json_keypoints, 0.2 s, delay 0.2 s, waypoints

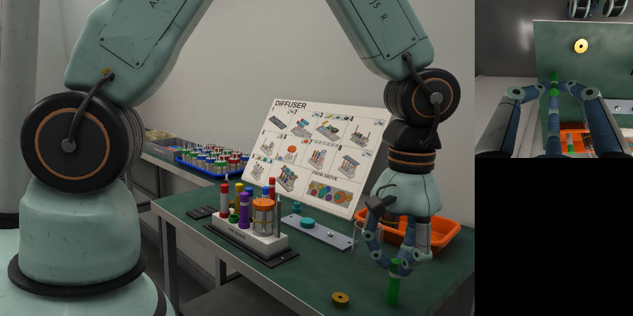R 319 -251 76, 1 0 -100, 50 86 0, 14, tips 0 -15 147, 13 7 147, -14 8 146. Base. Camera -169 -441 360, 63 73 -25, 76 -65 0
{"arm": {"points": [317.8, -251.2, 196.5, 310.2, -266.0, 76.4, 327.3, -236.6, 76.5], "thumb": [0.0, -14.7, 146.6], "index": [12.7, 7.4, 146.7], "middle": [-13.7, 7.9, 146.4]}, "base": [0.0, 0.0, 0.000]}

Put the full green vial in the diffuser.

{"arm": {"points": [316.8, -247.7, 212.2, 312.7, -256.6, 92.2, 322.9, -239.1, 92.3], "thumb": [0.0, -4.7, 141.6], "index": [-1.3, -0.7, 138.7], "middle": [-0.7, -0.1, 139.4]}, "base": [-0.9, 0.1, 0.000]}
